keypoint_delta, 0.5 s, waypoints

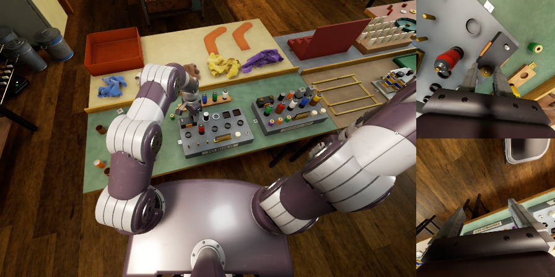R 453 623 256, 1 100 1, -100 1 0, 94. L -78 750 524, -1 100 -1, -68 0 73, 34. Base. Head 0 62. Camera 861, 0 88 47, 100 0 0

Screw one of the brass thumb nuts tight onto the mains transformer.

R501500501497501498497499497 L499501500486499447517499556 B500500500 E500500
